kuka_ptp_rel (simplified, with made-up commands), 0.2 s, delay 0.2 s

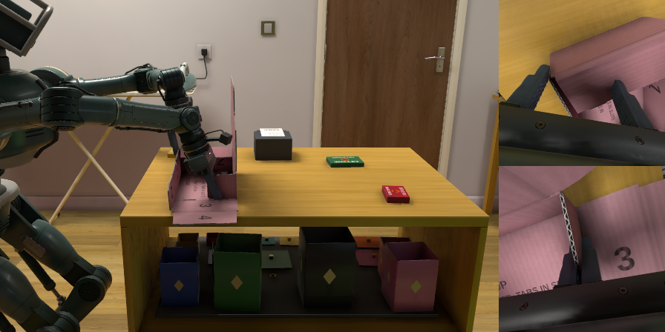R joints 104 21 -114 71 -88 62 -132, 634 -124 17, 37 2 -93, 5 -100 0, 3. L joints 96 27 -86 91 -94 88 -48, 521 76 79, 22 -7 -97, 90 -37 23, 79. Torso joints 273. Base. Camera 830 -1386 483, -8 95 -29, 100 9 0

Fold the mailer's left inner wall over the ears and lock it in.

R: PTP_REL {A1 0.05, A2 0.00, A3 -0.01, A4 0.07, A5 -0.03, A6 0.02, A7 0.07}
R: GRIP(0.0)
L: PTP_REL {A1 -0.76, A2 -2.78, A3 -0.96, A4 -5.58, A5 2.15, A6 3.12, A7 -0.12}
L: GRIP(78.5)
